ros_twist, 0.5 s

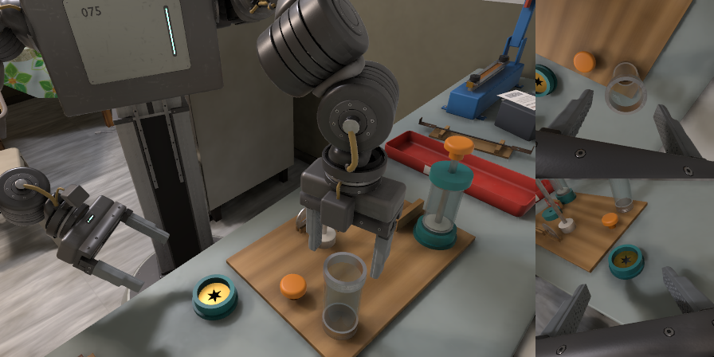R 513 -61 90, 42 73 -54, 87 -50 0, 92. L 686 194 169, 0 0 -100, 82 57 0, 78. Camera 988 -2 544, -78 25 -58, 34 94 -5

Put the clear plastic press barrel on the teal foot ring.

right_twist: {linear: {x: 0.020, y: 0.035, z: -0.027}, angular: {x: 0.07, y: -0.05, z: 0.00}}
right_gripper: {position: 0.092}
left_twist: {linear: {x: 0.000, y: 0.001, z: -0.031}, angular: {x: 0.00, y: 0.00, z: 0.00}}
left_gripper: {position: 0.072}
